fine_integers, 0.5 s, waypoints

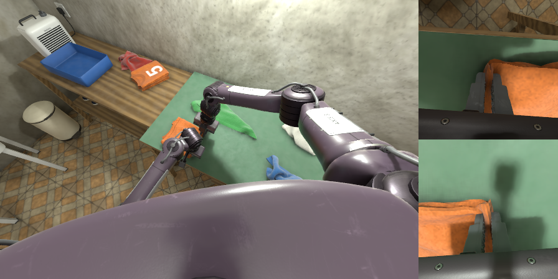R 529 -52 21, 2 17 -98, -58 -80 -15, 8. L 427 21 20, 16 7 -98, 58 80 15, 8. Base. Head -10 62. Camera 117 -12 728, 46 -8 -88, -17 -99 0
52862,-5217,2081,-28255,9077,515,817,42695,2055,2029,9415,28535,1795,772,0,0,0,-1730,10809

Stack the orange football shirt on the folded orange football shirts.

53643,-4124,4514,-28226,9072,467,755,43411,3223,4399,9403,28529,1836,586,0,-3,10,-1712,10809
